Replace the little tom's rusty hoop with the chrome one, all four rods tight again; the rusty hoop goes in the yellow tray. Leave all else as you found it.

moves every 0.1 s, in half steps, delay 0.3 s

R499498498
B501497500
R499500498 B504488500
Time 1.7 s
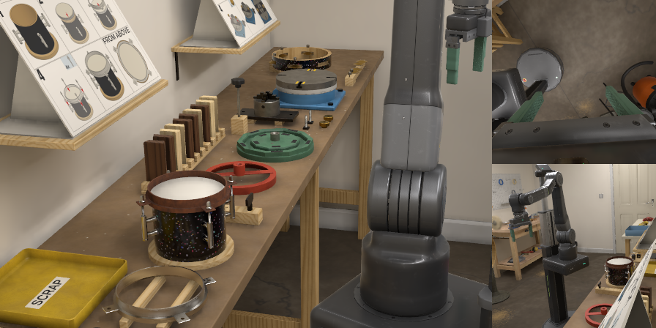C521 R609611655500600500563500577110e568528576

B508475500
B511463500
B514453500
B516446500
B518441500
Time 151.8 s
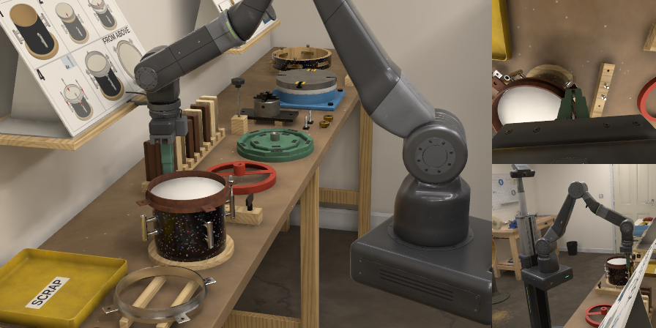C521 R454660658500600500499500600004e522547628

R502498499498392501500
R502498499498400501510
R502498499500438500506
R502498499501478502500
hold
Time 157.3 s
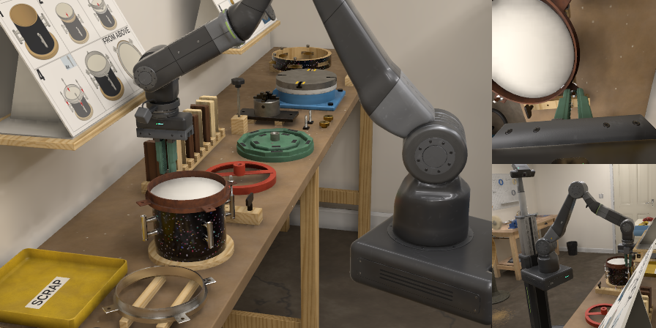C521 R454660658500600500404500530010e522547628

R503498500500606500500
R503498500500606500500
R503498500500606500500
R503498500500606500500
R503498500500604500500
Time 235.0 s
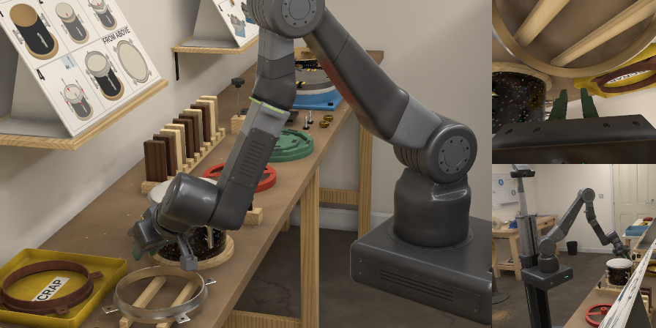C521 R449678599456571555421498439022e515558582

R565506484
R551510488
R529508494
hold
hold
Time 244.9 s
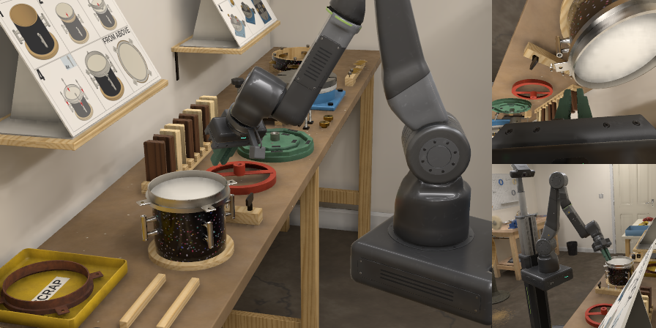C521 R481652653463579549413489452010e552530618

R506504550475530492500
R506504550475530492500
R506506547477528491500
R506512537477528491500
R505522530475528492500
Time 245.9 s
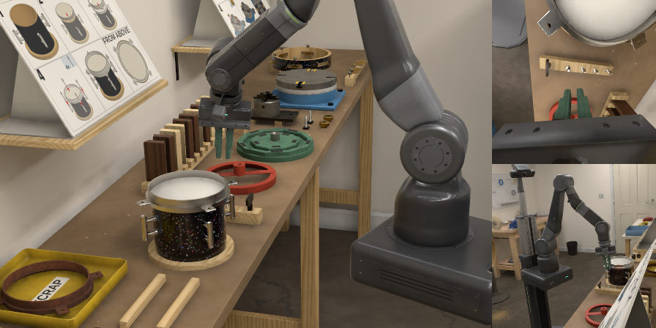C521 R483659675493598517401491508010e543535629

R505542496483520496500
R503532497
R504528499
R503522497500500500500
R502518499
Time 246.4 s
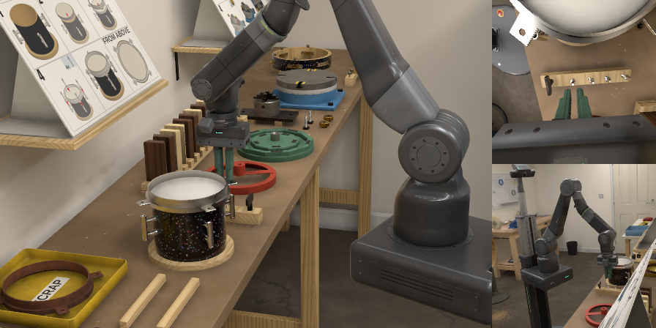C521 R484672674500600500404500529010e532542637

hold
R503502500
hold
hold
R503508500
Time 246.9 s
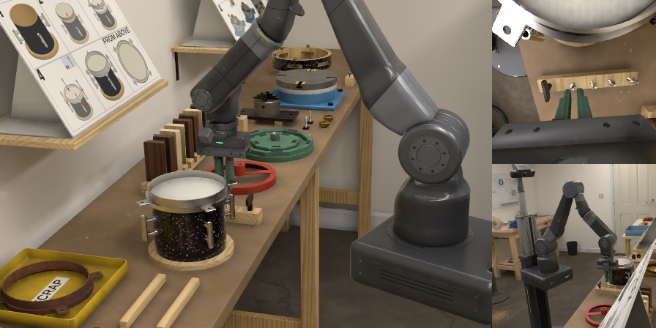C521 R484677674500600500404500530010e528545639

R503520500
R502524499
R502520499
R504514499
R503510500
R502506499
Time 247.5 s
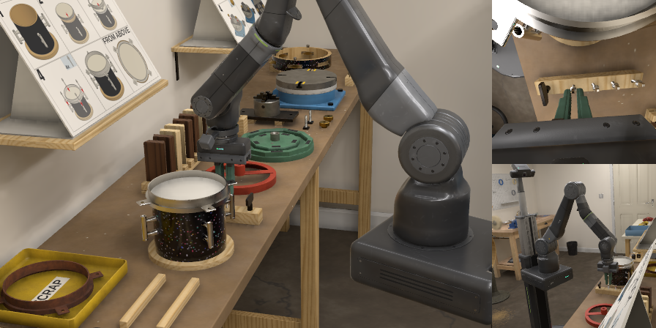C521 R484681674500600500404500530010e526547640

hold
hold
R503498500500500500491
hold
hold
hold
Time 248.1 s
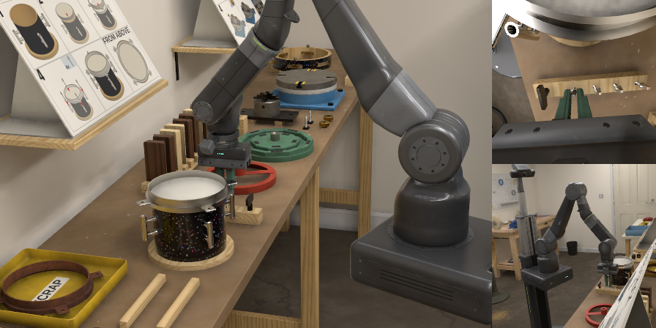C521 R484683674500600500404500530010e524548640

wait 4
R502488499
R502476499
R503462500
R501452502
R500434500
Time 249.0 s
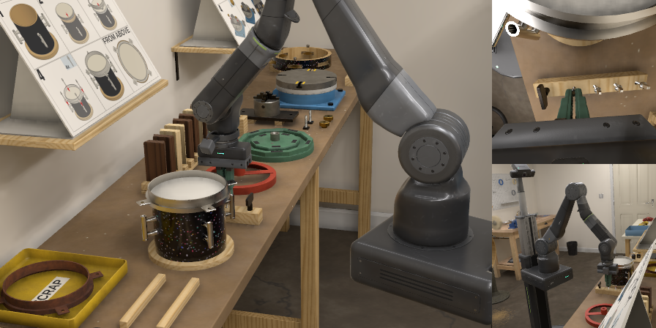C521 R484682674500600500404500530004e525548640

R502418499
R502408499
R502404499
R503406492
R506412479
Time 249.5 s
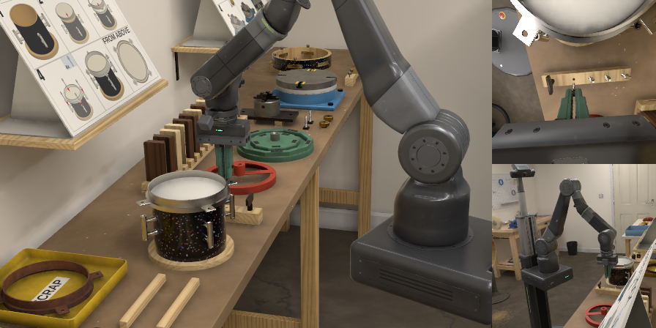C521 R484667674500600500404500530004e534541636

R510436450
R513464423
R514486412
R515496416
R513506431
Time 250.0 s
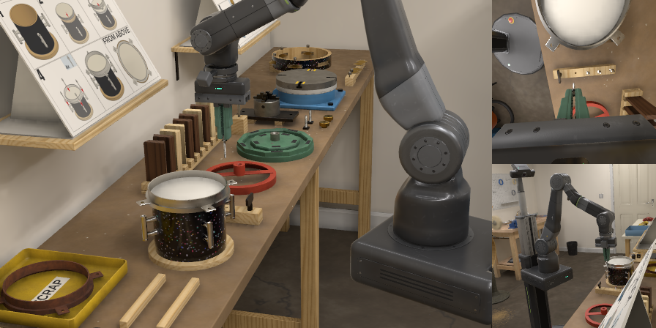C521 R485645669500600500404500530004e549533628

R511514448
R506518474
R502518490
R502518499
R501514502
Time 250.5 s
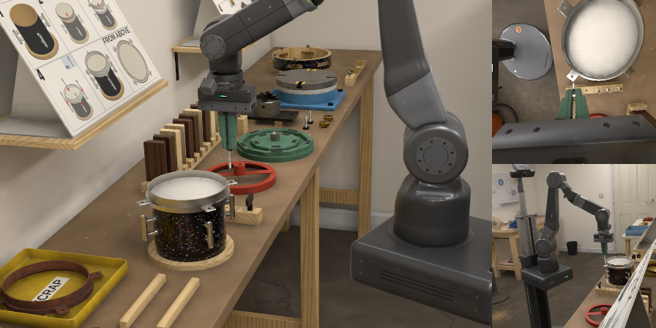C521 R488644649500600500404500530004e555530620

hold
hold
hold
R503502500
R501506502
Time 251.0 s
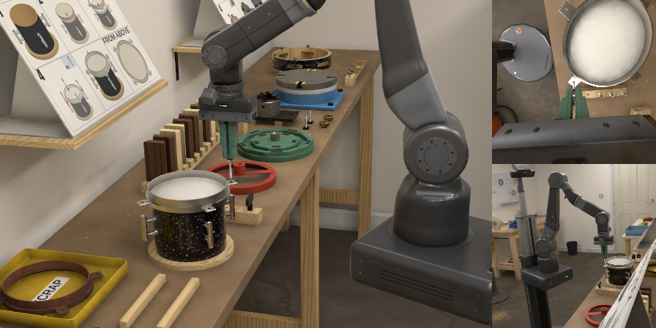C521 R488648648500600500404500530004e553530620

R503508503
R501508502
R503510500
R502510499
R502510499
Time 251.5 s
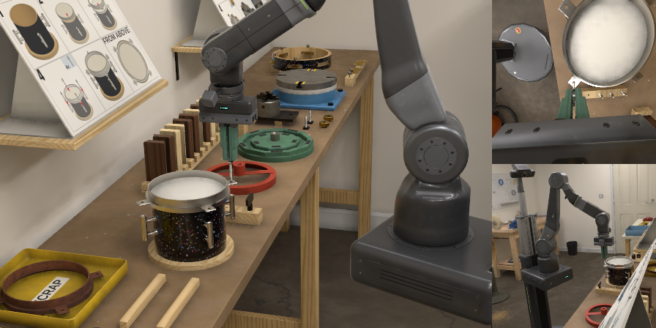C521 R488650649500600500404500530004e552531621

R502510499
R503510500
R503510500
R502510499
R502510499
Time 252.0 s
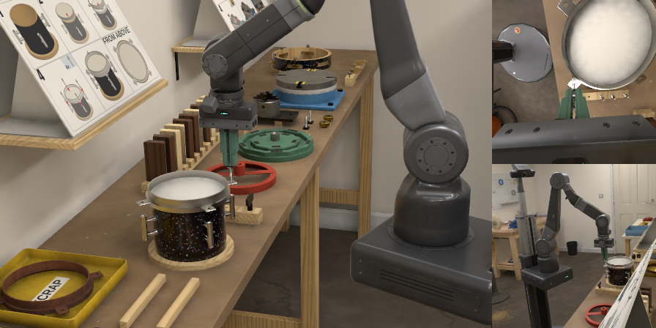C521 R488653648500600500404500530004e550531621

R502510499
R503510500
R501510502
R501510502
R502510499
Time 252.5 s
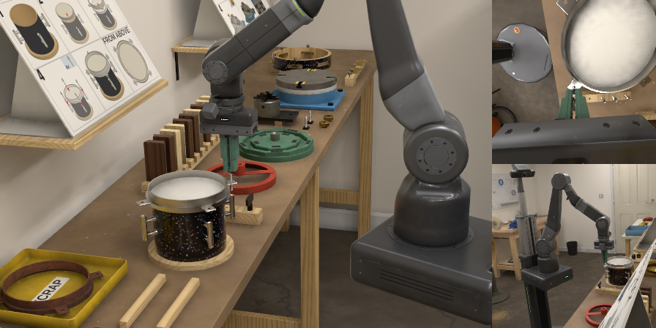C521 R488656648500600500404500530004e548532621

R502510499
R503510500
R503510500
R503508500
R503498500
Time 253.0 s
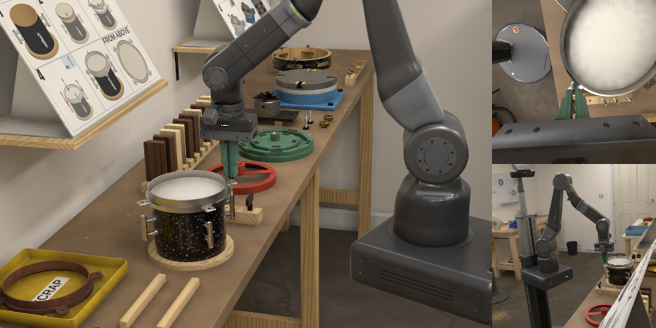C521 R488659648500600500404500530004e546533622

hold
hold
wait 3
R503498500500542500500
R503498500500584500500
R501498502500602500500
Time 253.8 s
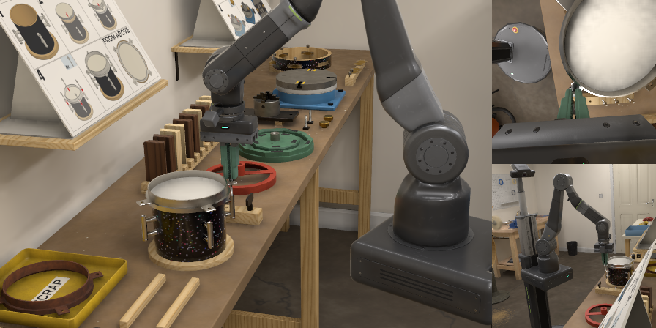C521 R488660648500600500404500530004e545533622

R501498502500602500500
R501498502500602500500
R501498502500602500500
R501498502500602500500
R501498502500602500500
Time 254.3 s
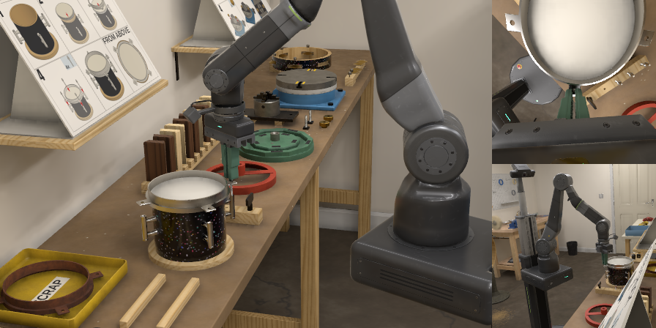C521 R488660648500600500445500583004e545533622

R500498503501602502500
R500498503501602502500
R500498503500602500500
R500498503500602500500
R501498504501602502500
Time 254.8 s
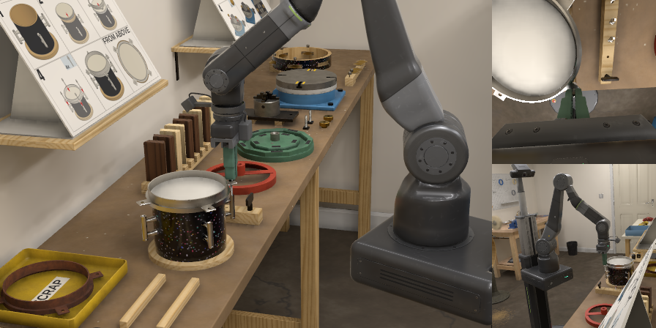C521 R488660648500600500535500594004e545533622

R501498504501602502500
R501498504500602500500
R501498504500602500500
R501498504503602500500
R503498503503602500500
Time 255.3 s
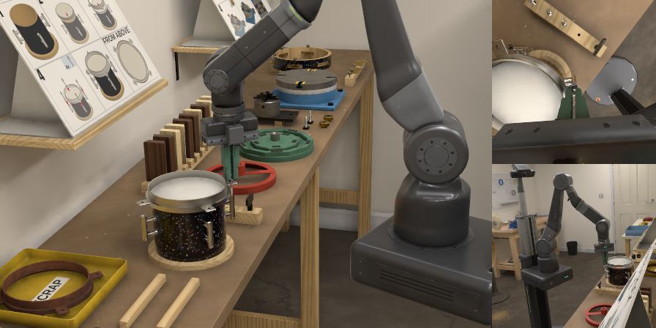C521 R488660648500600500597500526004e545533622

R504498505500602500500
R504498505500596500510
R504498505502560499506
hold
hold
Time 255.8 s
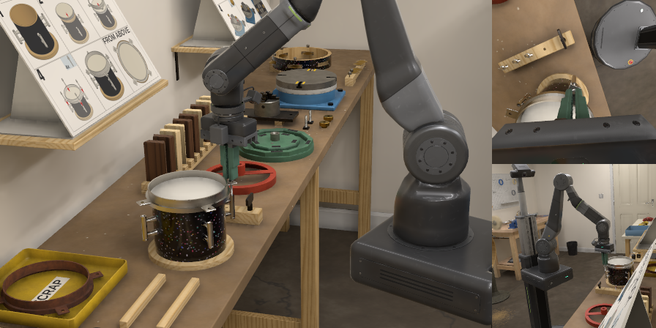C521 R488660648500600500577500437004e545533622

R504498505501500502500
hold
R502500499500492500500
R502500499500456500500
R502500499500418500500
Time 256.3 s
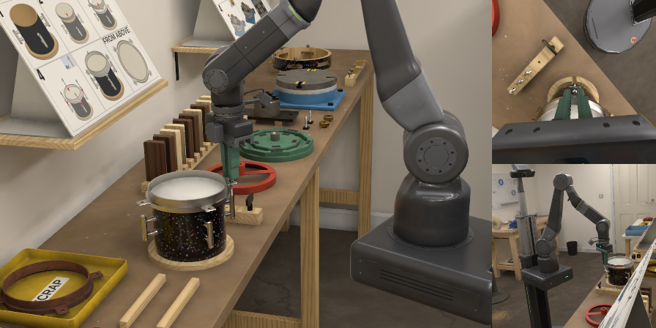C521 R488660649500600500557500418010e545533622

R503498500500398500500
R502498499500394500500
R500498500500394500500
R501500502500394500500
R503500500500394500500
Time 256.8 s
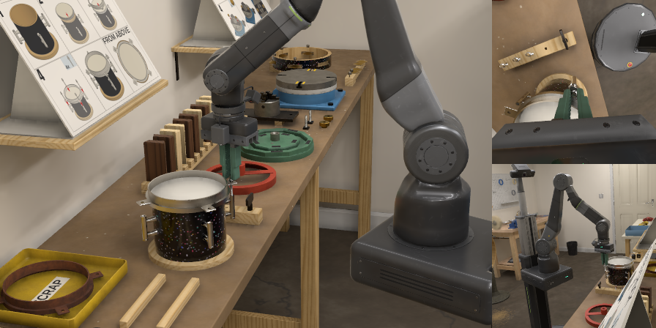C521 R488660648500600500590500457010e545533622

R503500500500394500500
R502498499500394500500
R502498499500396500500
R502498499500396500500
R503500500500394500500
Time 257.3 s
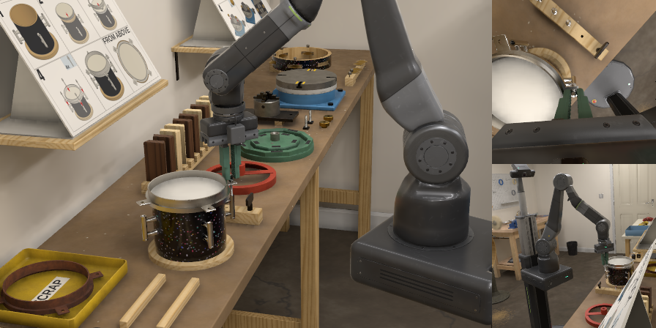C521 R488660648500600500586500551010e545533622

R501500502500394500500
R501498502500394500500
R502498499500394500500
R502498499500394500500
R503500500500394500500
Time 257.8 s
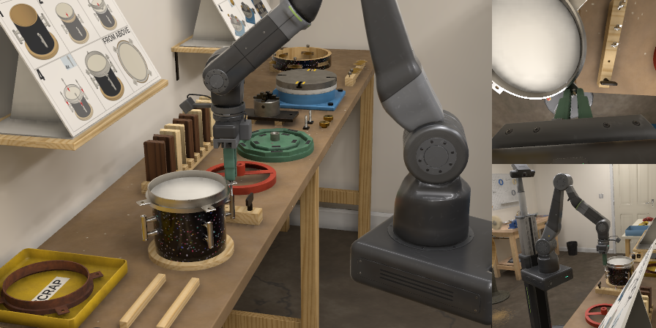C521 R488660648500600500506500600010e545533622

R503500500500394500500
R503500500500396500500
R502498499500396500500
R502498499500394500500
R503498500498394501500
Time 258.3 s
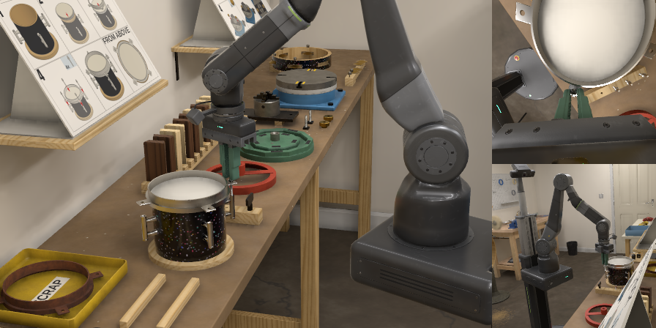C521 R488660648500600500420501560010e545533622

R503500500498394501500
R501500502500402500500
R500498500501438502500
hold
R503498500500496500500
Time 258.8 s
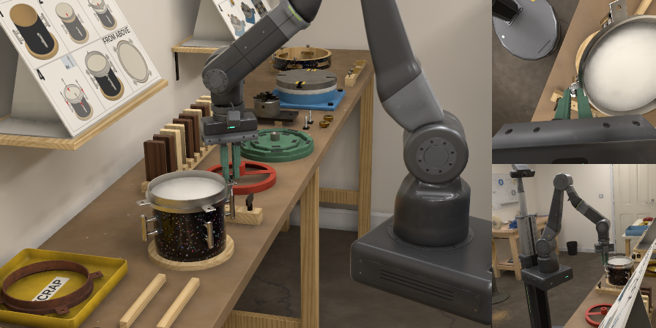C521 R488660648500600499406500467010e545533622

R503500500500500500490
hold
hold
hold
hold
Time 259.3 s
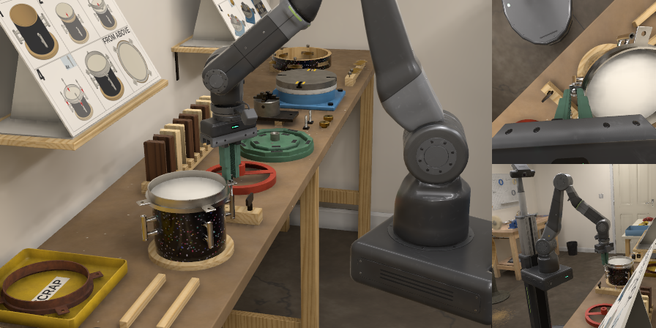C521 R488660648500600500418500442010e545533622

hold
R503498500500544500500
R503498500500586500500
R503498500500604500500
R503498500500606500500
R503498500500606500500
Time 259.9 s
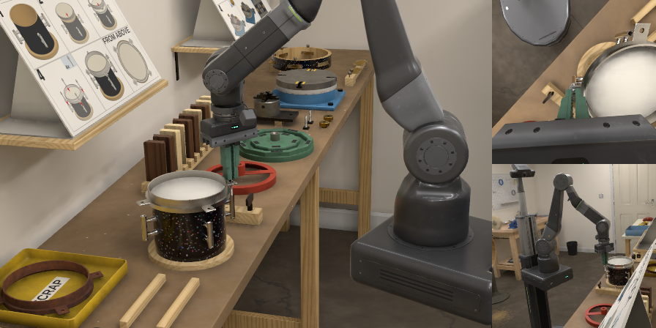C521 R488660648500600500412500453004e545533622

R503498500500606500500
R502498499500606500500
R502498499500606500500
R500498500500604500500
R501498502500604500500
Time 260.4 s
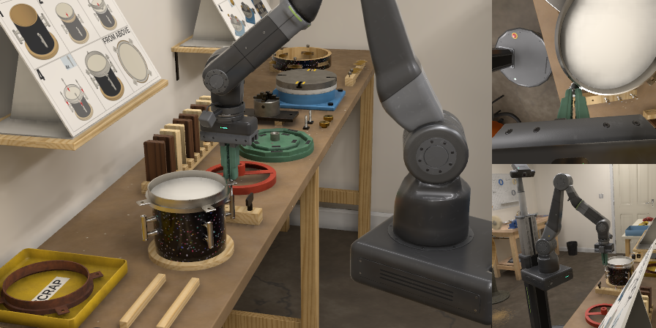C521 R488660648500600500412500547004e545533622

R501498502500606500500
R501498502500606500500
R501498502501606502500
R501498502501606502500
R501498502500606500500
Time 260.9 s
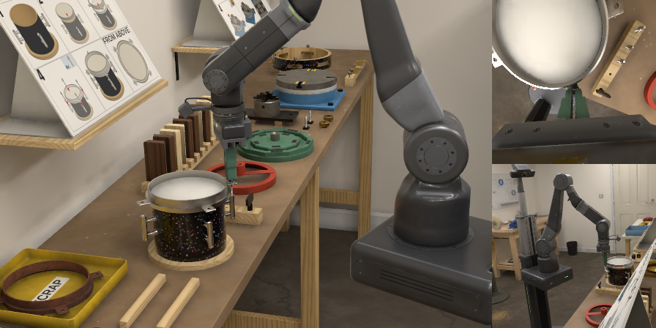C521 R488660648500600500489500599004e545533622

R501498502500606500500
R501498502500606500500
R501498502501606502500
R501498502501606502500
R501498502500604500500
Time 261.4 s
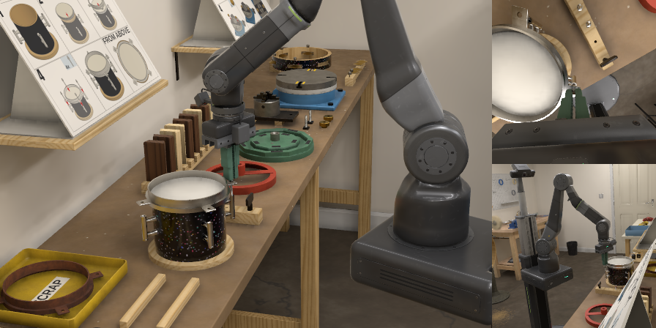C521 R488660648500600500577500564004e545533622

R501498502500604500500
R501498502501606502500
R501498502501606502500
R501498502500598500510
R501498502500562500506
